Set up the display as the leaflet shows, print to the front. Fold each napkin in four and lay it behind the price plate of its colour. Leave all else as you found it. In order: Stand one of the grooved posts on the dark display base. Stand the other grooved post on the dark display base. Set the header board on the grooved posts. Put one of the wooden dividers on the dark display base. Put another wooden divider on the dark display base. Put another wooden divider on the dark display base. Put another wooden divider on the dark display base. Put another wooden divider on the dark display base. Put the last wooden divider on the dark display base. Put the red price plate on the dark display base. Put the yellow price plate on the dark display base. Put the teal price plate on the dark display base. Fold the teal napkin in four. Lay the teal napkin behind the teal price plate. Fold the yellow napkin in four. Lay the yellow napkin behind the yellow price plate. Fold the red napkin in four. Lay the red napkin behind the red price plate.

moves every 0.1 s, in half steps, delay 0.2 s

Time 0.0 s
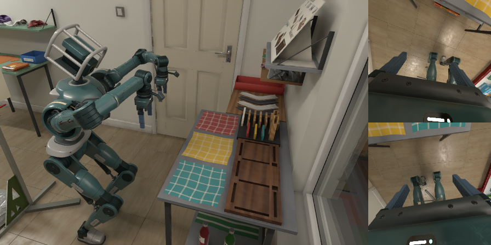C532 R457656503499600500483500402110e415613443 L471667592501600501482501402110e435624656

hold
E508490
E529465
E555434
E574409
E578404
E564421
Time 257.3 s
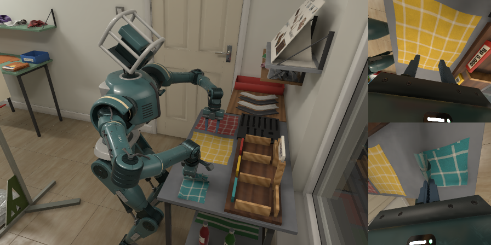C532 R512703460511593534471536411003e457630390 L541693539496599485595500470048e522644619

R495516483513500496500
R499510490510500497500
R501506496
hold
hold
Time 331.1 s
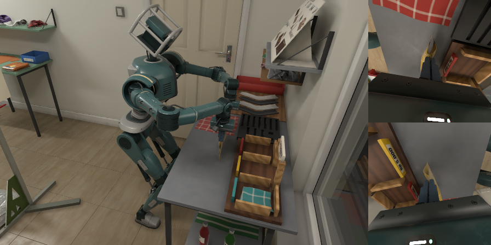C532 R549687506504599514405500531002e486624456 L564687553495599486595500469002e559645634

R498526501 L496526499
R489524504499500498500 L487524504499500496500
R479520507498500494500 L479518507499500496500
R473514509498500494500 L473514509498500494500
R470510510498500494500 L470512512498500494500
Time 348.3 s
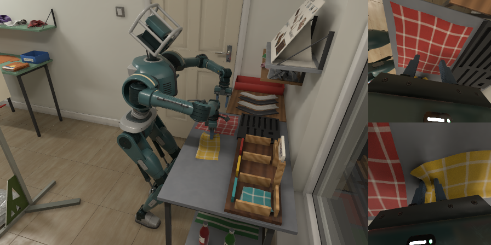C532 R544719559500600495491495401018e520637496 L565693614495599486595500469050e535641689

R498506488494500500500
R498508486492500502494
R496506482490500503493
R497506484492500501500
hold
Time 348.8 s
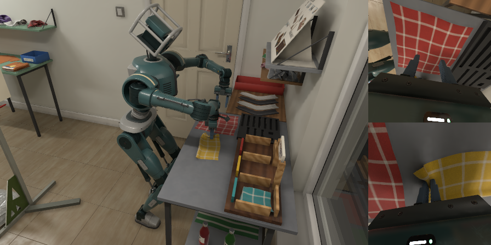C532 R544719557499600491491491401005e520637497 L565693614495599486595500469050e535641689

hold
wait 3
R499496496
R499490492
R500482494
R498476494
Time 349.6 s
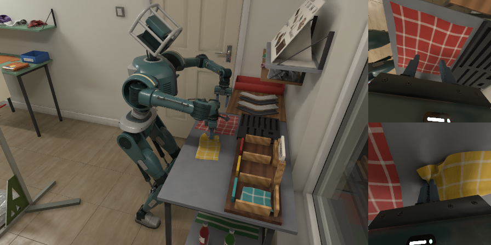C532 R544718556499599489491489401003e520636497 L565693614495599486595500469050e535641689

R498470492
R498468488
R498470488
R497476490
R498486494
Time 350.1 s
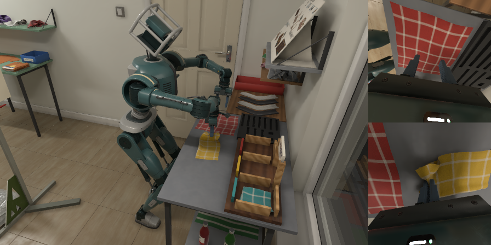C532 R544711554500599488491488401003e519632494 L565693614495599486595500469050e535641689

hold
hold
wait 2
R499496496
R498490492503500501500
R498482488506500500500
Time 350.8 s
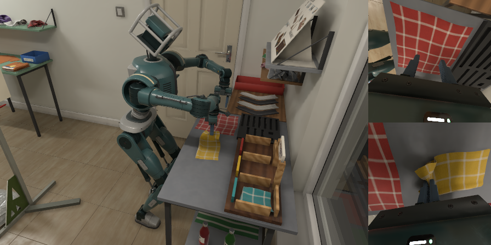C532 R543709553500599488491488401003e519630493 L565693614495599486595500469050e535641689

R497476484510500499500
R496470480512500498500
R495470477513500500500
R494472475513500500500
R493478473513500500500
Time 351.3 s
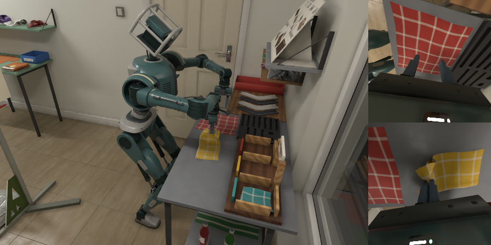C532 R542703549500600496491496401003e515628486 L565693614495599486595500469050e535641689

R493482471515500500500
R494486468516500499500
R493490466516500499500
R493494465516500499500
R493498465518500498500
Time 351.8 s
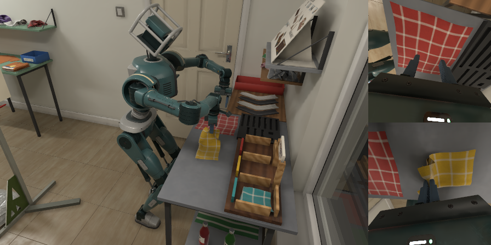C532 R541698541501600509491509401003e507627473 L565693614495599486595500469050e535641689

R491502467518500498500
R493506466518500498500
R494510468518500498500
R494512468518500498500
R492514469518500498500
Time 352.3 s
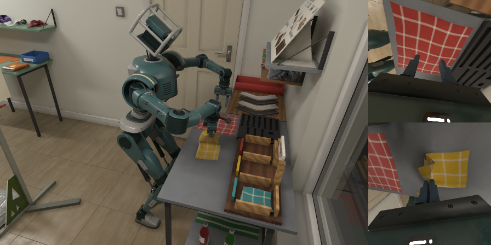C532 R539698532502597525491526404003e494630461 L565693614495599486595500469050e535641689

R495518470518500498500
R496524474516500499500
R496526476516500499500
R497524478515500500500
R496518482510500499500
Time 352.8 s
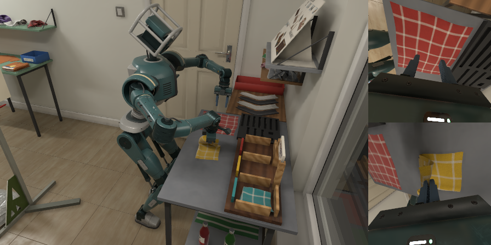C532 R537703525504591541492541409003e482636454 L565693614495599486595500469050e535641689

R497512490506500500500
R499506496
R499502498
hold
hold
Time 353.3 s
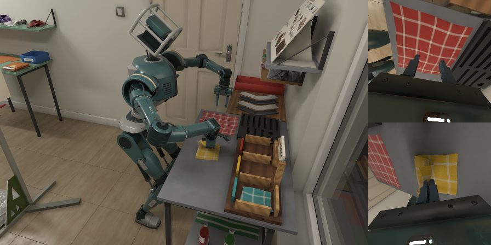C532 R536706522504588547492547412003e476639452 L565693614495599486595500469050e535641689

R499504498502500499500
R499510498504500499500
R498518494508500498500
R500524494510500499500
R499528492510500499500e491510499
R499528492510500499500
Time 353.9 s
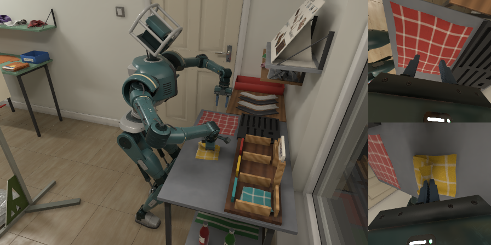C532 R536709521505586551492551414003e475640452 L565693614495599486595500469050e535641689

R498522492508500498500
R499514496506500498500
hold
hold
R500500500
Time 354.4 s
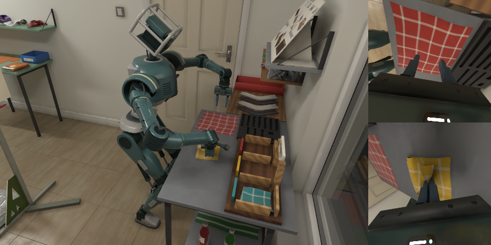C532 R536715519506582557493557418003e473643452 L565693614495599486595500469050e535640689

hold
R500500500500500500511
R501498504
R501494508500500500519
R500490513
R500490515500500500517
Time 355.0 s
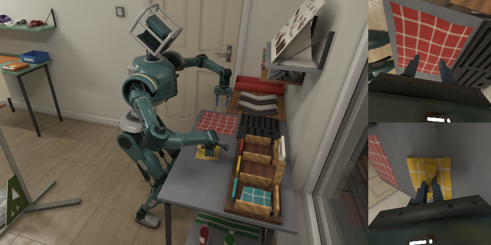C532 R536714520506582557493557418018e473643452 L565693614495599486595500469050e535640689

R502492514
R502492512
hold
hold
hold
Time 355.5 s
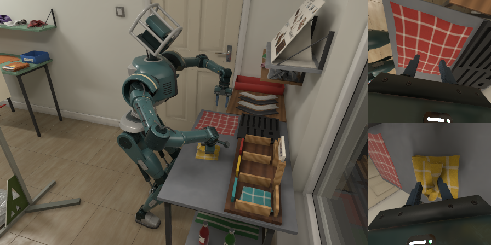C532 R536712523506582557493557418040e474643452 L565693614495599486595500469050e535640689

R498498494
R498496486
R498490475498500501500
R498486467
R497478465496500501500
R497472470494500502500
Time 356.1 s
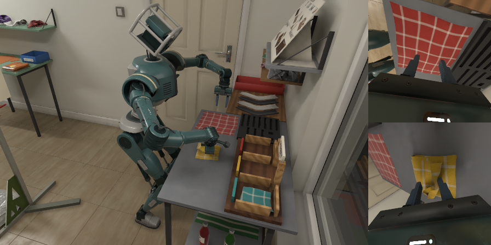C532 R536711520505582556493557418040e473642452 L565693614495599486595500469050e535640689

R498470482485500500500
R499472490475500502500
R499474496470500503500
R500476500468500504500
R501482502473500502500
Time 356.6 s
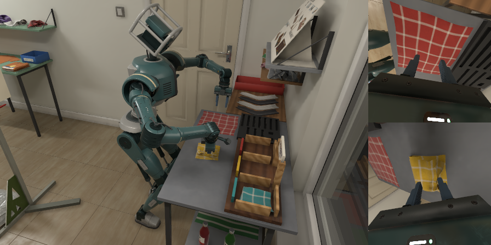C532 R535704514505588547492547412040e471637450 L565693614495599486595500469050e535640689

R501488502484500501500
R500494500492500501500
hold
R500500500500500500500
hold
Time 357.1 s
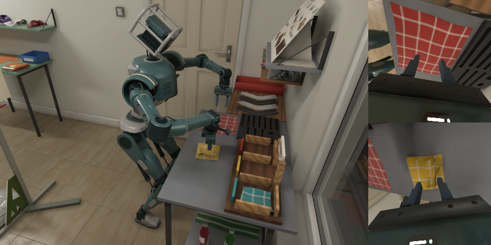C532 R535700514503596529491529405040e477633452 L565693614495599486595500469050e535640689

R500502500500500500460
R502504506496500501500
R506508511490500501500e524492509
R511512520482500502500e547486521
R511520528475500502500e563490532
R512526530470500503500e572496542
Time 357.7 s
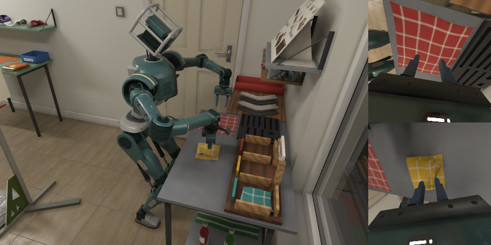C532 R536701515502597526491526404021e479632453 L565693614495599486595500469050e535641689

R511530528468500504500
R509534522469500502500
R505542515473500500500
R503544510480500502500
R502542506488502502500
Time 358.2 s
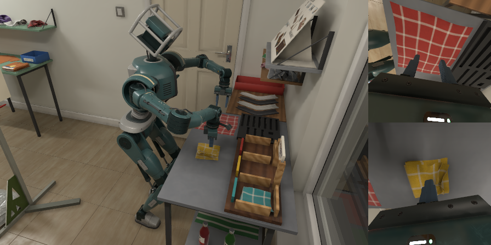C532 R539708522500600500491500400000e497631464 L565693614496599486595500469050e535641689

R501534502
R500522500
R500510500500498500500
hold
R500500500
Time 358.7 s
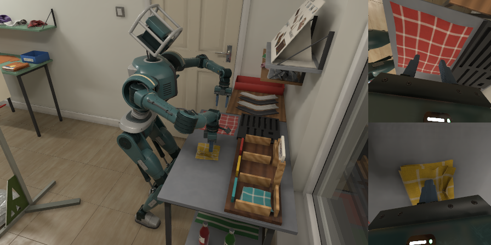C532 R539717523499599490490490401000e503635469 L565693614495599486595500469050e535641689

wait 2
R500502500
hold
R500504500
R500504500
R500504500
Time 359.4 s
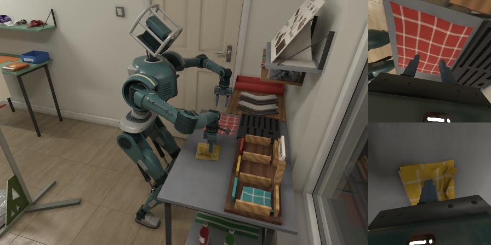C532 R539718523499599490491490401000e503636470 L565693614495599486595500469050e535641689

R500504500
R499504498
R499504498
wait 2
R500504494
R499504490
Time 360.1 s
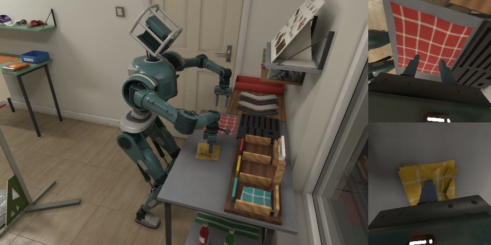C532 R539718523499599490491490401000e503636470 L565693614495599486595500469050e535641689

R498504488
R498502488
R500502485
R500502485
R498502488
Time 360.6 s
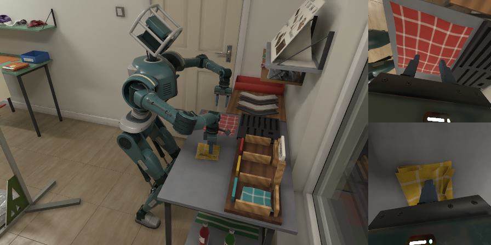C532 R539718521499599490491490401000e502636469 L565693614495599486595500469050e535641689

R499502490
R499502492
hold
hold
hold
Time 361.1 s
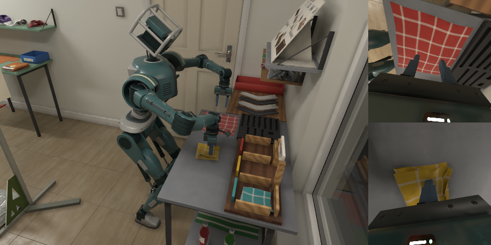C532 R539718519499599490491490401000e500636467 L565693614495599486595500469050e535641689

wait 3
R499502496500502500513
R499502492504500499500
R500502487508500499520
R499502490
R499502492504500501510
R499502492504500499500
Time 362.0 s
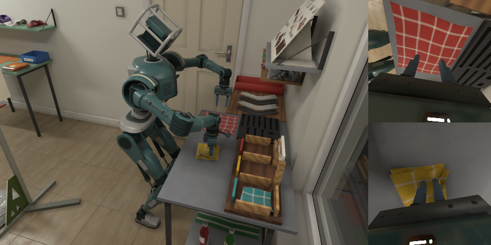C532 R539718517499600493491493401020e498636465 L565693614495599486595500469050e535641689

R498502492504500499507
R497502490
R499502492503500501507
R499502492
R500502494
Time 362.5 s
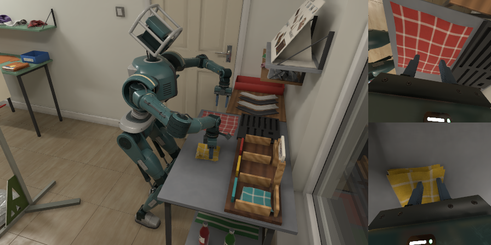C532 R538718515500600496491496401038e495636463 L565693614495599486595500469050e535641689

hold
hold
hold
R500494500
R500486500
R501474502
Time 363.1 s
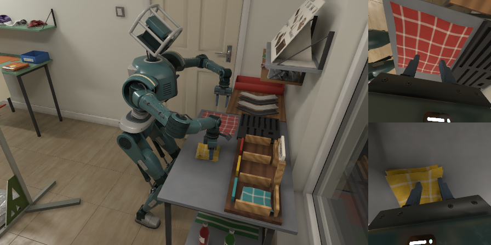C532 R538718514499600497491497400041e494636462 L565693614495599486595500469050e535641689

R500464506
R499464517500502500500
R500470527500504500507
R500482538500504500500
R498492547500504500500
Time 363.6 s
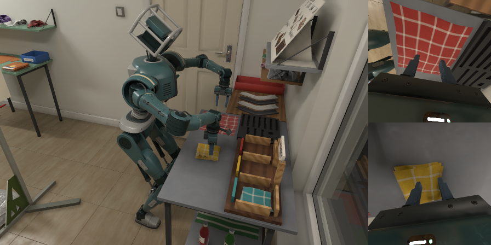C532 R538711516499600497490497401041e494633462 L565693614495599486595500469050e535641689

R497498549500506500500
R499500549500506500500
R500506544500504500500
R502512537500504500500
R502514527
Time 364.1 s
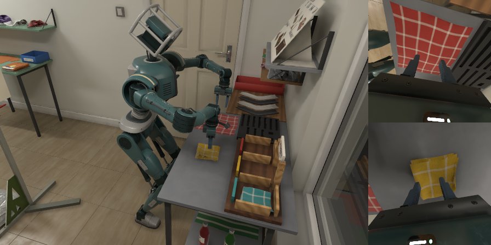C532 R538709528499600496485496401048e501633467 L565693614495599486595500469050e535641689

R504514513
hold
hold
R500500500
hold
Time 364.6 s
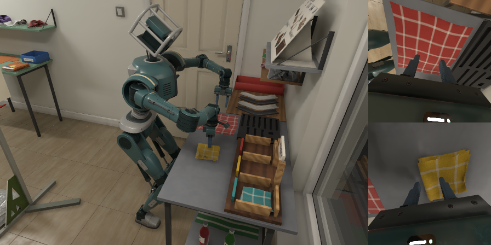C532 R539712532499600496484496401048e505635472 L565693614495599486595500469050e535641689

hold
R501508502
R499516504
R499520503
R500520500
R502518499
R501514502
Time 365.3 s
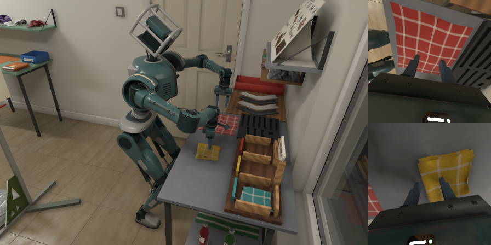C532 R539715533499600496484496401048e505636472 L565693614495599486595500469050e535641689

R501508502
R500504500
hold
hold
hold
R500502500
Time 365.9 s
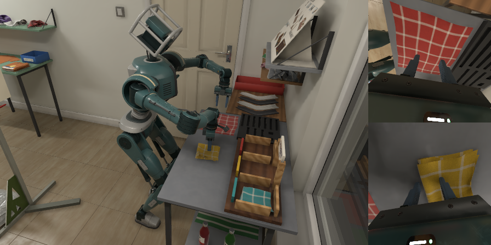C532 R539718533499600496484496401048e505638473 L565693614495599486595500469050e535641689

R500504500
R500506500
R500506500
R500506500
R499506498
R499508498
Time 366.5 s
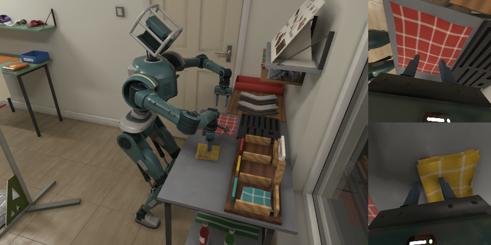C532 R539719533499600496484496401048e506639473 L565693614495599486595500469050e535641689

hold
R499506498
R499506498500500500500
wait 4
R498506494500500500495
R499506492
R499506492500500500494
R499504492498500501500
R498506494498500501492
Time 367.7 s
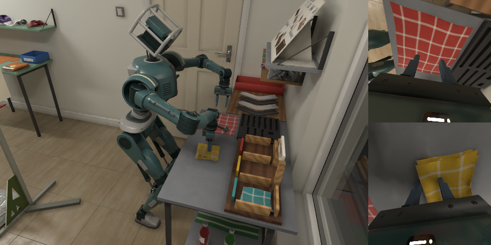C532 R539719532500600496484496401043e505639473 L565693614495599486595500469050e535641689

R498506494
R498506494500500500496
R498506492
R498504492498500501494
R499506490
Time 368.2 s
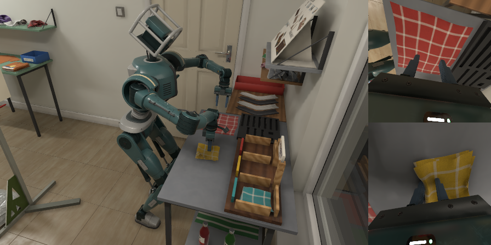C532 R538719531499600494484494401027e505638472 L565693614495599486595500469050e535641689

R498506492496500501494
R497506490496500501500
R498506494496500499497
R498504492496500501500
R497506490494500502493
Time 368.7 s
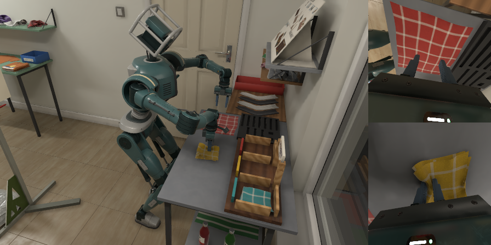C532 R538719529499600492484492402016e505638472 L565693614495599486595500469050e535641689

R498504488492500502493
R498504488492500501500
hold
hold
R497506497
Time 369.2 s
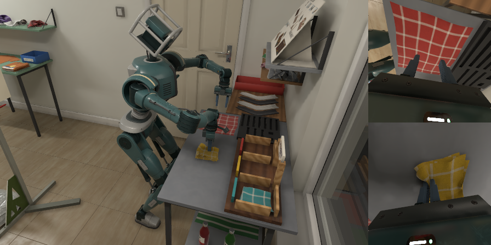C532 R538719528499599488484488402004e506637473 L565693614495599486595500469050e535641689

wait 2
R499496498
R497490497
R499482496500500500495
R498474494
R498466494
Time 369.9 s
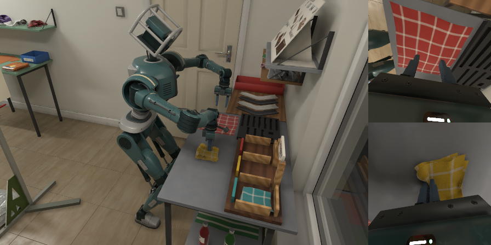C532 R538718527499599487484487402004e506637473 L565693614495599486595500469050e535641689

R499464492
R499464490
R499468490
R498480494
hold
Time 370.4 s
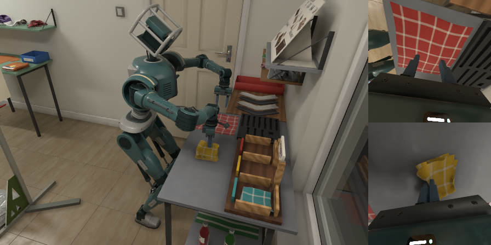C532 R537709525499599487484487402003e504632470 L565693614495599486595500469050e535641689

hold
hold
R500492500
R500480500
R500460500501500502500
R502446499
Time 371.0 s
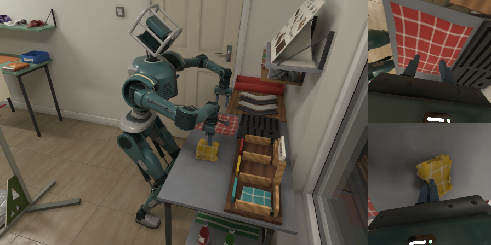C532 R537706525499599487484487402003e503631469 L565693614495599486595500469050e535641689

R505436496
R506436492500502500500
R508438480
R511442469499502498500
R514448460499504496500
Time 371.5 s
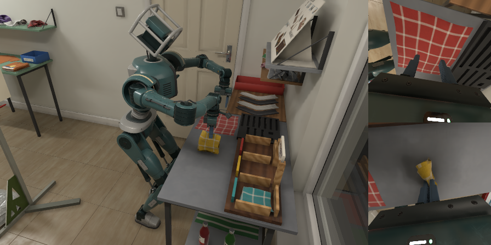C532 R538693524498599487484487402003e501624468 L565693614495599486595500469050e535641689

R517450455499504496500
R518452452499504496500
R518456452499504496500
R522462451499504496500
R526472445499504496500e480484490
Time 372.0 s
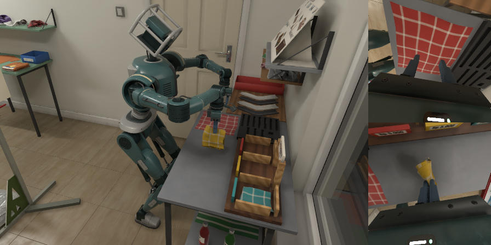C532 R542679513500599487481487403003e495618463 L565693614495599486595500469050e535641689

R530484442499504496500
R531492440498504494500
R532496437
R532496437498504494500
R532496437
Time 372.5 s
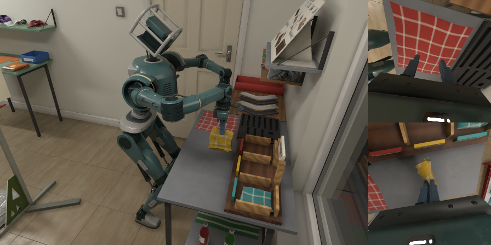C532 R549672499503599486476487404003e489615459 L565693614495599486595500469050e535641689

R532496437498504494500
R532496437498504494500
R532496437498504494500
R535496438499504496500
R535498438499504496500
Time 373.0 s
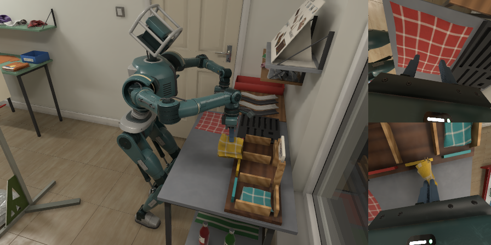C532 R557671482507599485473488405003e486617457 L565693614495599486595500469050e535641689

R536498442499502496500
R539500445499502496500
R547500449
R550504452
R553506456
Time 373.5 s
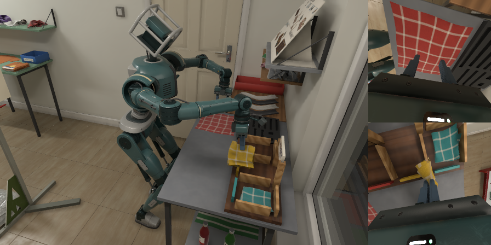C532 R566671467510598484470488405003e488618458 L565693614495599486595500469050e535641689

R551508456
R544512461
R534518468
R521522481
R508520493
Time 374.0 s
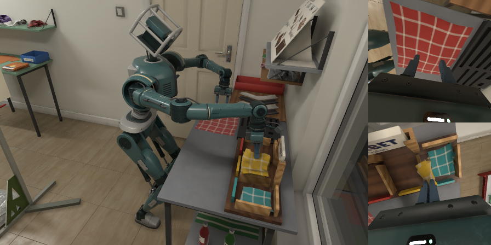C532 R579673455509598485470488405003e499620466 L565693614495599486595500469050e535641689

R501514497
hold
hold
hold
hold
